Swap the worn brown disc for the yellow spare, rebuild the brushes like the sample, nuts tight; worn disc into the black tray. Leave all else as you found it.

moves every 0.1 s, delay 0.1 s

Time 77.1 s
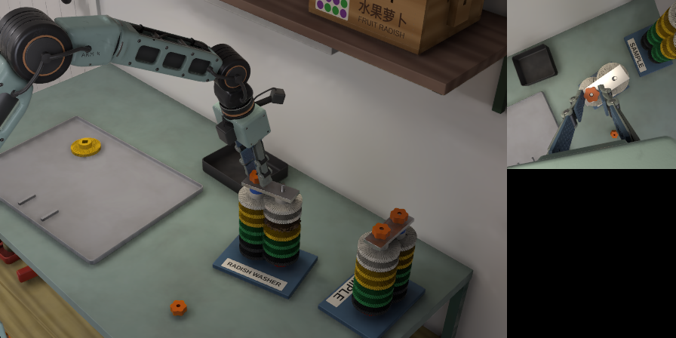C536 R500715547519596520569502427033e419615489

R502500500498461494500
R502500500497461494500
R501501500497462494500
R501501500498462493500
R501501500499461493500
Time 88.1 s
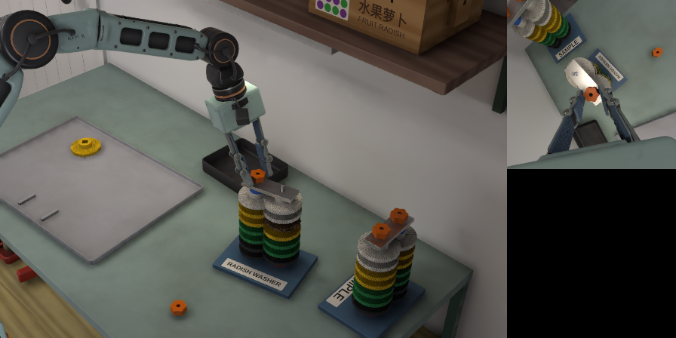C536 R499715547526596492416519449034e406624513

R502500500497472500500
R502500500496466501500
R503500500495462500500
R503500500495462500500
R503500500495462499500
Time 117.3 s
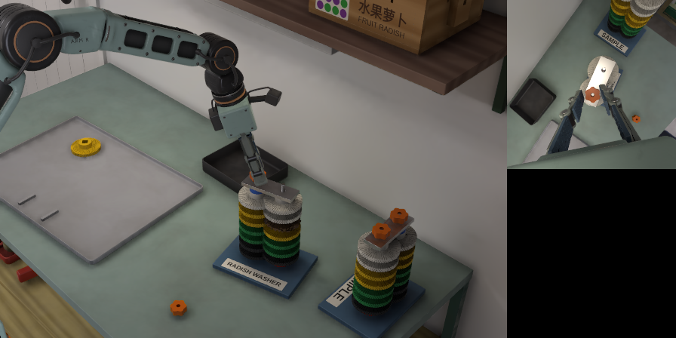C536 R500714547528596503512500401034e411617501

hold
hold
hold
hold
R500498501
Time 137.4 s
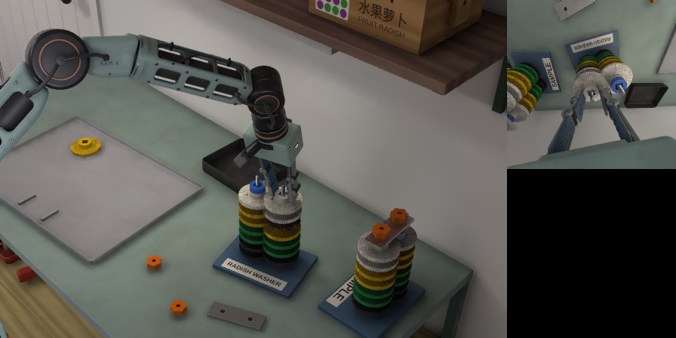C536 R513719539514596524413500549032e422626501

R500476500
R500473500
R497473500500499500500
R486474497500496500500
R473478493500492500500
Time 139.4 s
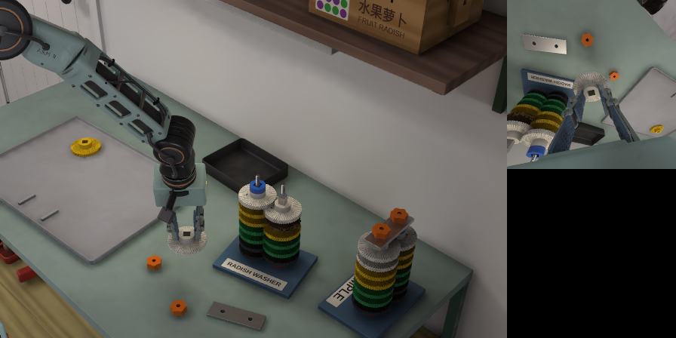C536 R463739527499596527400500495032e407608491

R500549500500490500500
R500537499500494499500
R500526499
R499515500
R500508500500500500500
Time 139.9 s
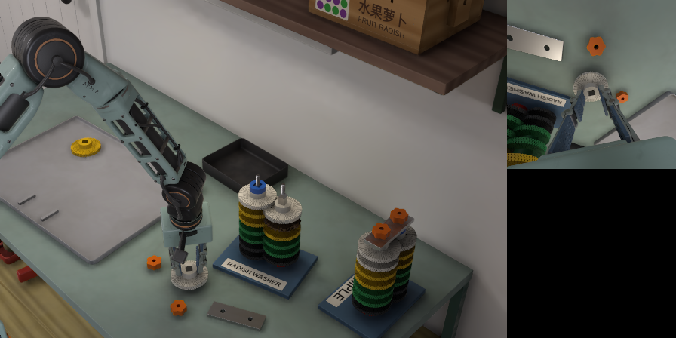C536 R463762527495596527402500482032e421621495

R500504500
R500502500
hold
hold
R500501500500500500513
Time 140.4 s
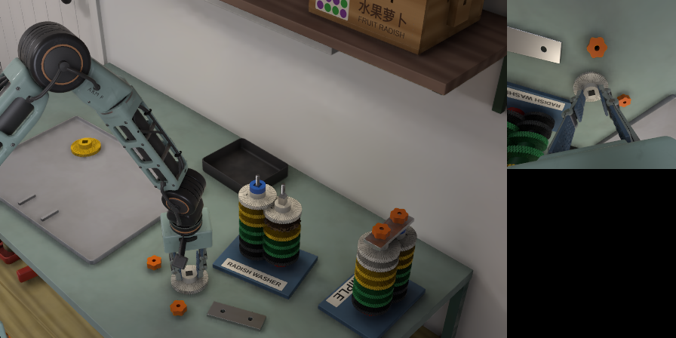C536 R463764527495596527402500482032e423622495

hold
hold
hold
hold
hold
R500491500
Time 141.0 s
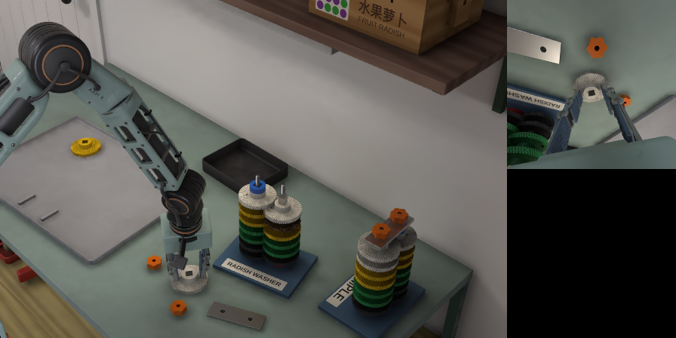C536 R463765527495596527402500482045e423622495

R500479500500501500500
R500465501500506500500
R500454501500511500500
R500447501500513500500
R500445500500514500500
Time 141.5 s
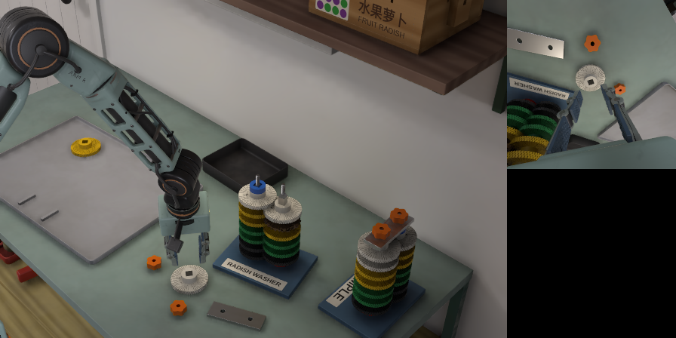C536 R463751527498596527401501490045e414614494

R500446501500514501500
R502446502500514501500
R507447504500513500500
R513450507500513500500
R522456513500514501500
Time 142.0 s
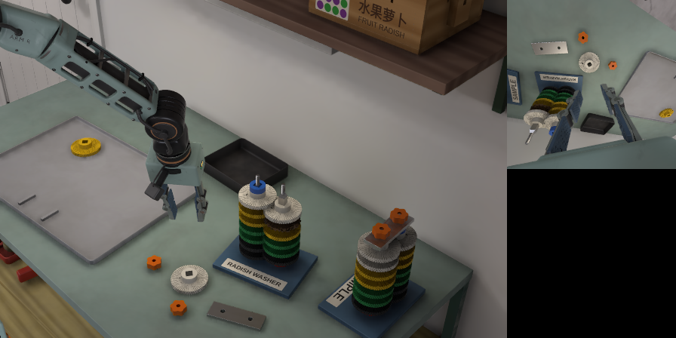C536 R464721527505596527401501516045e395600487

R531463518500514501500
R539474522500513500500
R545483525500513500500
R547493526500514500500
R546500525501513499500
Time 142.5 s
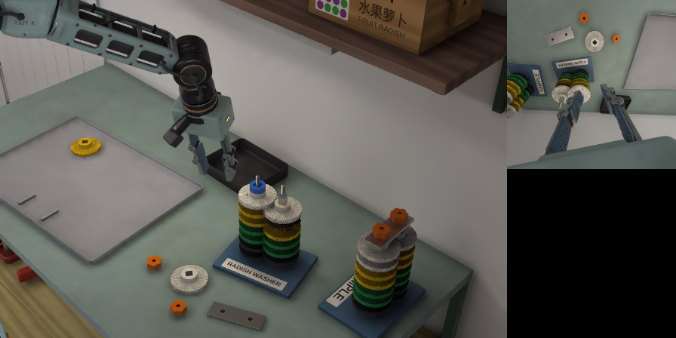C536 R482703537511596525409500541045e397604493

R537506521501510499500
R527510515501506499500
R515510508501503499500
R506507503
R501504501
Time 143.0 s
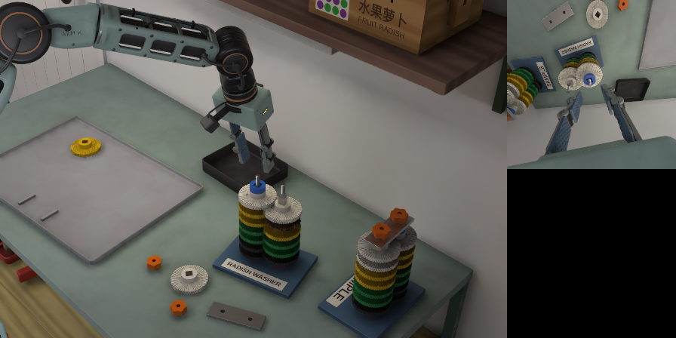C536 R499706546514596522416500555045e408617503

hold
R500501500
hold
hold
R500509500
R501519500
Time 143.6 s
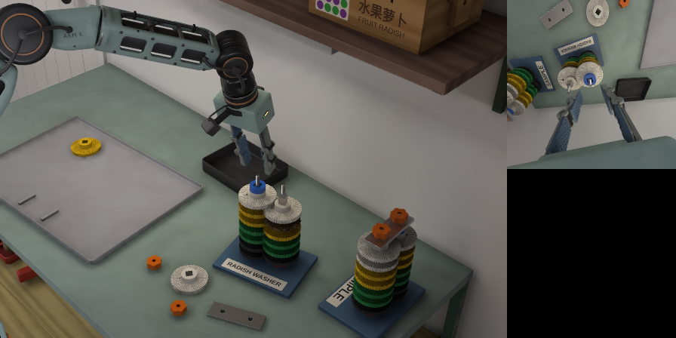C536 R499707546515596523416500555045e408617503

R501529500
R500531499
R500526499
R500518500
R500510500
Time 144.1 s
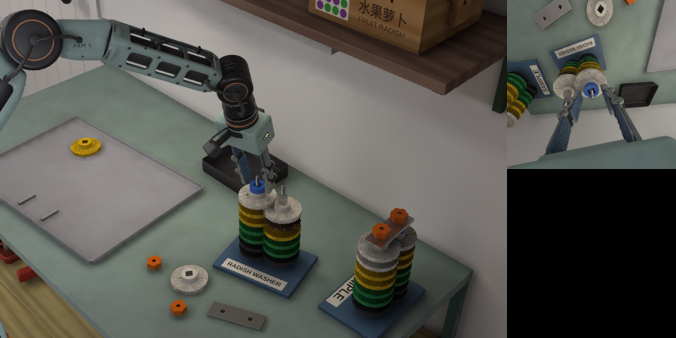C536 R500720546515596523416500555045e411621505

R500505500
hold
hold
R500500501500500500460
R500500500500500500460
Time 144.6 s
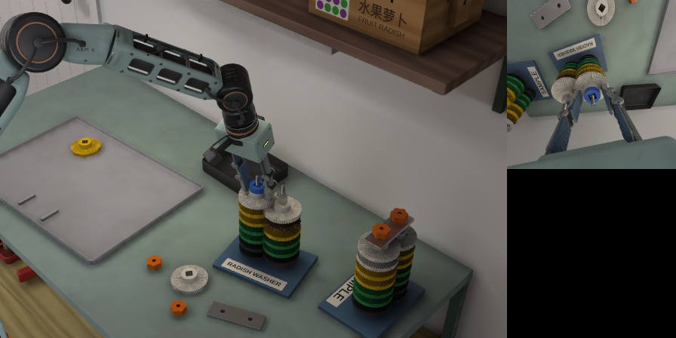C536 R500723546515596523416500555045e412622506

R500500500500500500460
R500500500500500500462
R500500500
hold
hold
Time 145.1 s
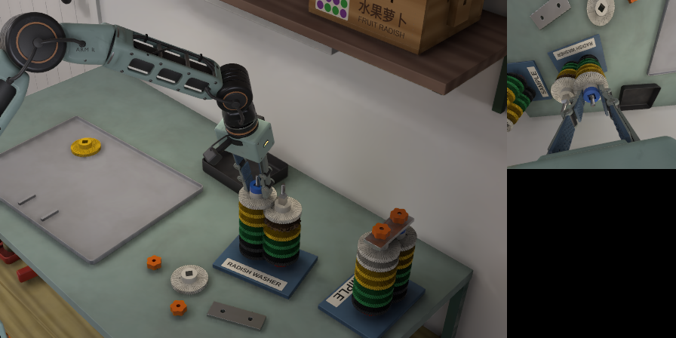C536 R499723546515596523416500555032e412622506

hold
R500492500
R500484500
R500475500
R500471500
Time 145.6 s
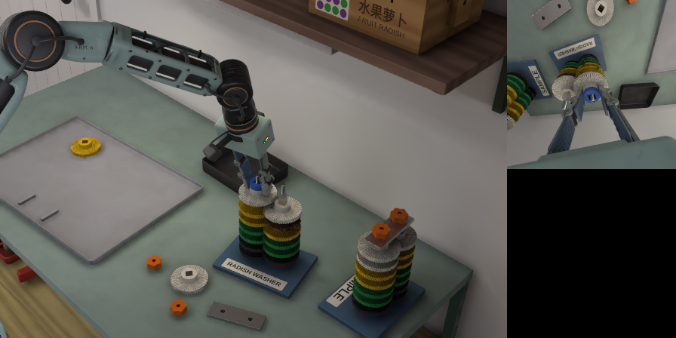C536 R499720546515596523416500555032e411620505

R500468500
R497469501500499500500
R486472502500495500500
R472477504500492500500
R458486506500490500500
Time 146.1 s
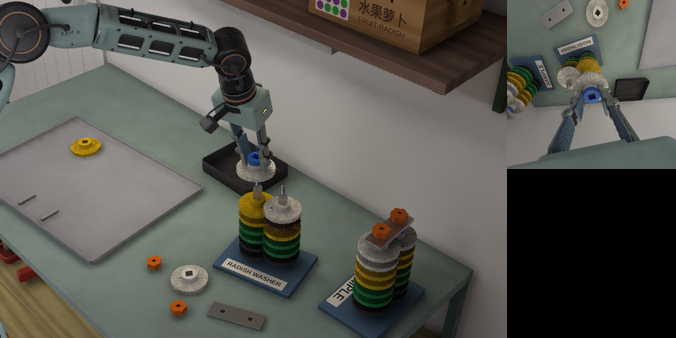C536 R497704547515596524415500552032e407615502

R451498507499489500500
R449507508499488501500
R449514507499488501500
R455524506500488501500
R462535505500488501500
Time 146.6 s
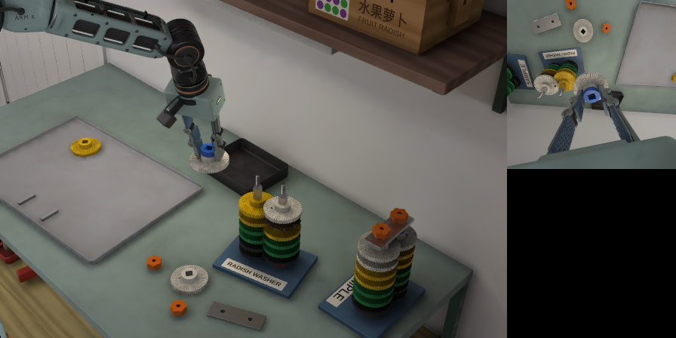C536 R472704550510596526406501534032e392604496

R473544504500489501500
R483548503500489500500
R491552501500488500500
R497553499500488500500
R500553499500489500500
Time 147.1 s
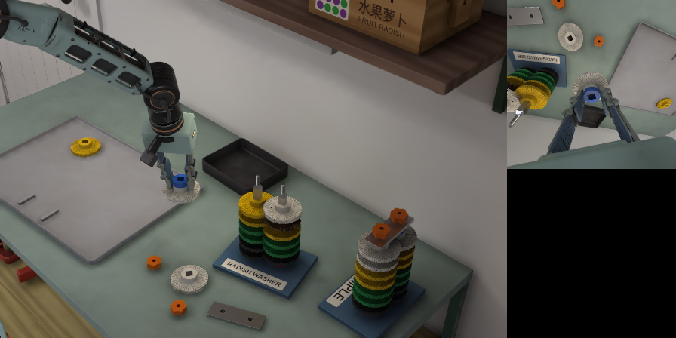C536 R458727552504596527401501512032e395607499

R501553499500489500500
R500552499500489500500
R500549499500490500500
R500538500500493500500
R500527500
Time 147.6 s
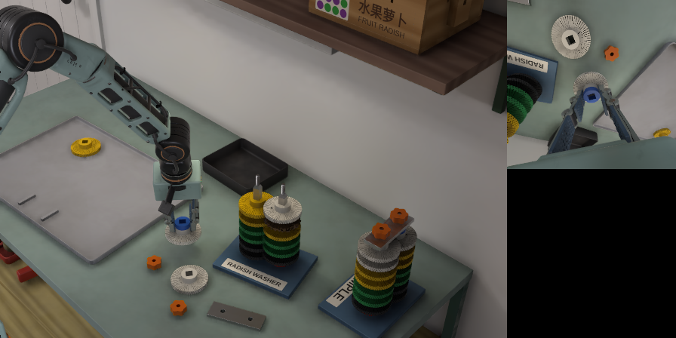C536 R458756552497596527400500491032e411621506

R500516499500499499500
R500509500
R500504499500500500500
R500502500
hold
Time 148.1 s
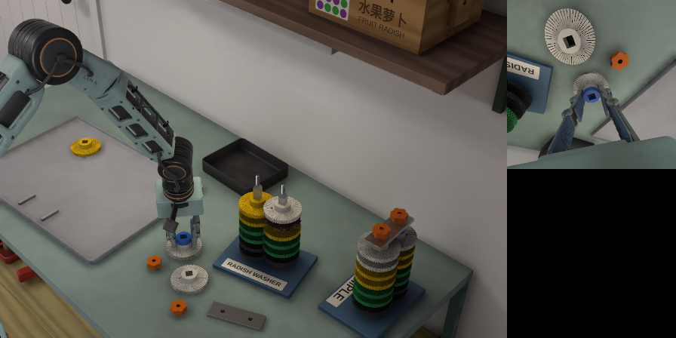C536 R458764552497596527401500488032e416626507

R500500500
hold
hold
R500500500500500500513
hold
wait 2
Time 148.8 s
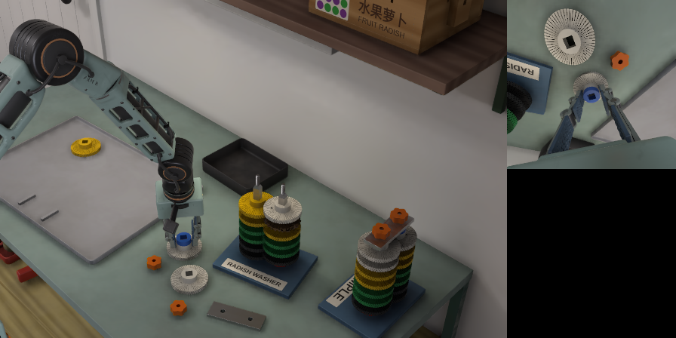C536 R458765552497596527401500488041e416626507

hold
hold
R500491500
R500479500500501500500
R500464500500505500500
R500453501500508500500
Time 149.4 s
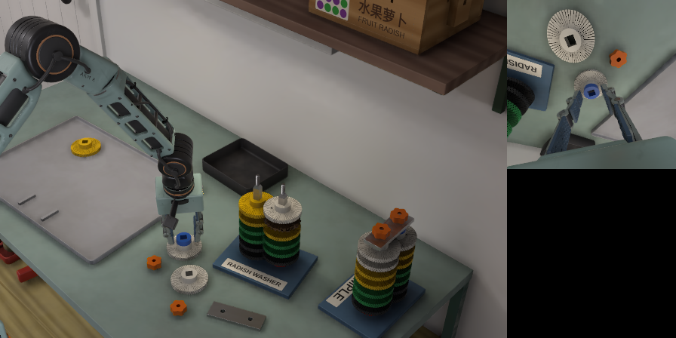C536 R458760552497596527401500489045e414624506

R500447501500509500500
R500446500500510500500
R500446500500510500500
R502444501500510501500
R508445499500510501500
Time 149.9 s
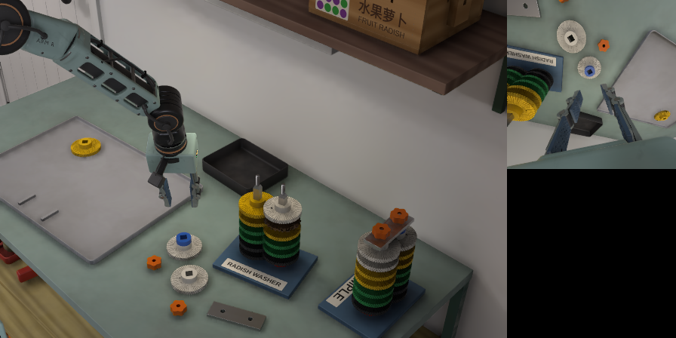C536 R458733552502596528400501506045e398609500

R516448497500509500500
R527455494500509500500
R537464491499510500500
R546476489499510500500
R552485488500510500500
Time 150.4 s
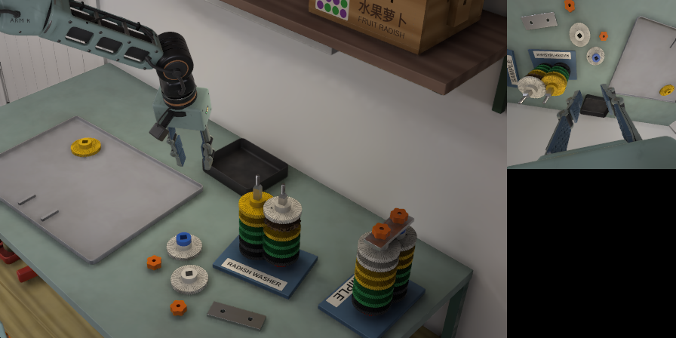C536 R469707549507596527403501524045e393604495

R554493487501510500500
R554499486501510500500
R554501486500509500500
R552502487500509499500
R543506490500507499500
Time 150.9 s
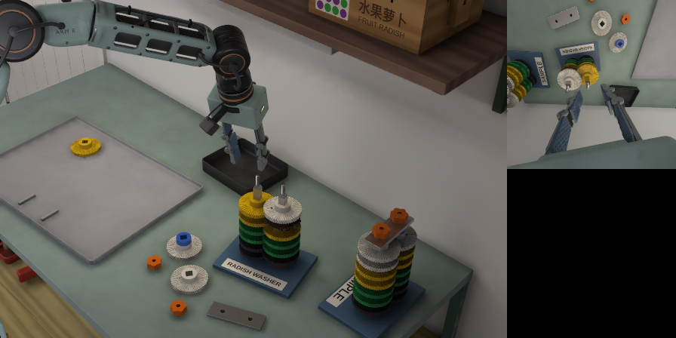C536 R498703542511596525409500541045e409614499

R530509493501505499500
R517509496
R507507498
R502504500
R500502501
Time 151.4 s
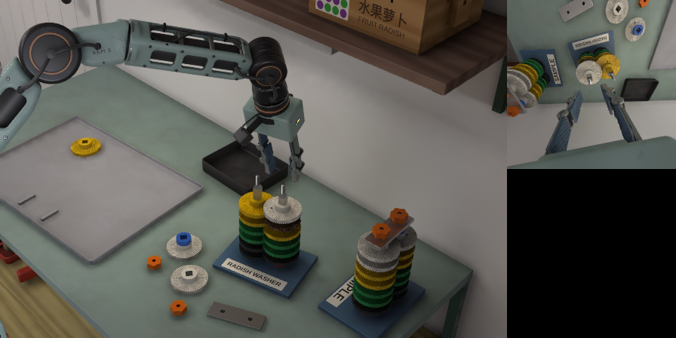C536 R512707539513596524413500549045e420623499

R500501500
hold
hold
hold
R499508500
R499516500
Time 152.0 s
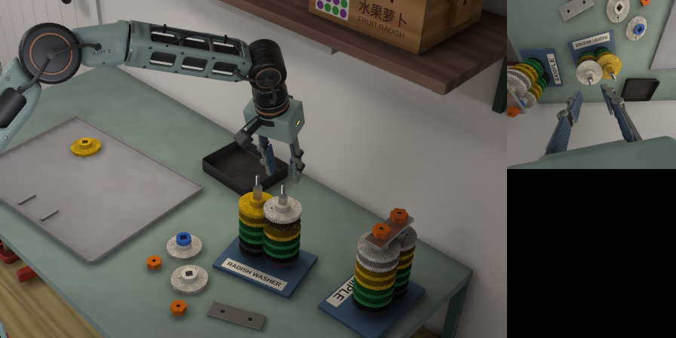C536 R513707539514596524413500549045e420623500

R500524500499500500500
R500528500
R500530500
R500527499
R500519499
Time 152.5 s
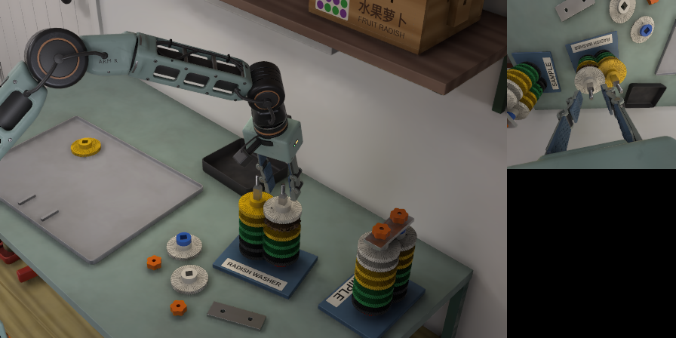C536 R512720539514596524413500549045e422626502

R500512500
R500506501
R500503500
R500501500
hold
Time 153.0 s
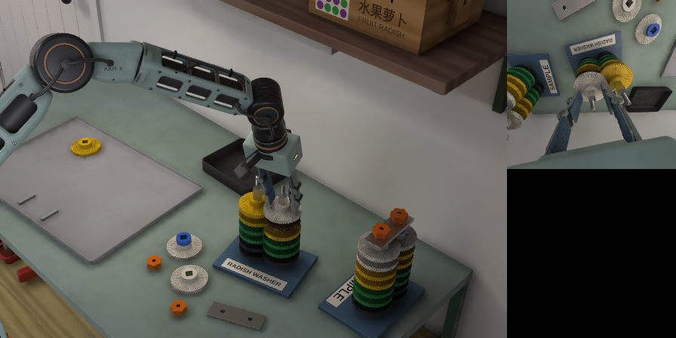C536 R512726539514596524413500549045e423628502

R500500500500500500460
R500500500500500500460
R500500500500500500460
R500500500500500500463
hold
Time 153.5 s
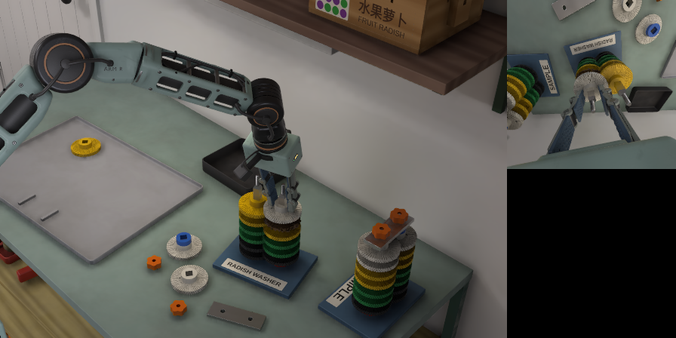C536 R512726539514596524413500549033e423628502

hold
hold
hold
R500491500
R500480500
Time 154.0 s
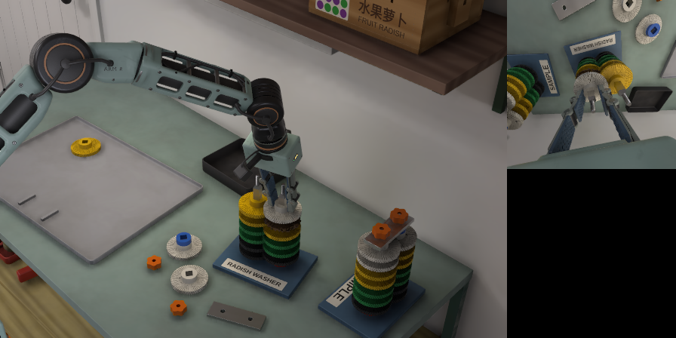C536 R512726539514596524413500549032e423628502

R500470500
R500467501
R500464501
R498464502e493492498
R489469510500499500500e488491502
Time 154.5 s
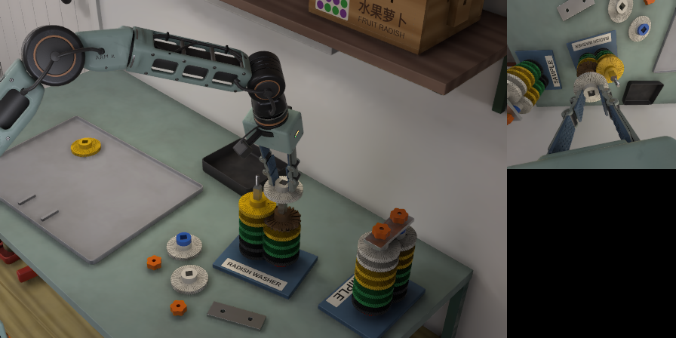C536 R512711539514596524413501549032e420624500

R478476521500498500500e482489505
R468487530500498500500e477487508
R461495536500498501500e474489511
R460500538500497501500
R459501538500497500500
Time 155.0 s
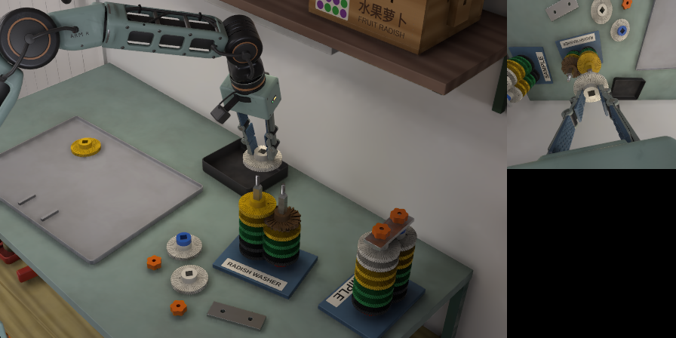C536 R500701550513596524411500546032e410618503

R460504537500497500500
R460509537
R464520534500498501500
R468530530501497501500
R475541523501497500500
